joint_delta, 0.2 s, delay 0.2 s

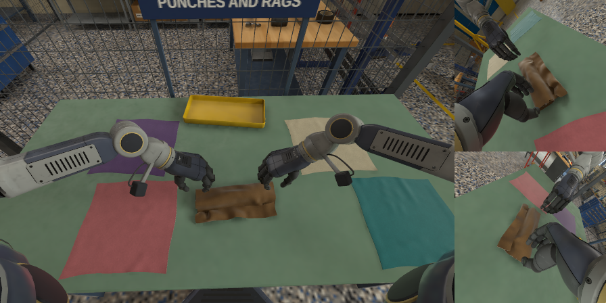R joints 59 87 -106 101 119 -54 -65, 394 -142 928, -1 2 -100, -6 100 2, 30, tips 15 24 125, 21 69 126, 4 69 125, -13 70 121, -27 71 110. L joints 55 80 -102 108 101 -51 -42, 383 90 928, 0 -1 -100, -6 100 -1, 37, tips 15 -20 125, 21 -72 125, 4 -72 125, -12 -73 122, -28 -75 109. Torso joints 599. Base. Head 0 52. Camera 109 0 1453, 61 0 -79, 0 -100 0

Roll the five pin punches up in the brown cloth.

R474483477488489526494499t500500500i500500500m500500500r500500500l500500500 L489486466502469541521489t501491498i500508499m500505500r500505500l500504500 B500500500
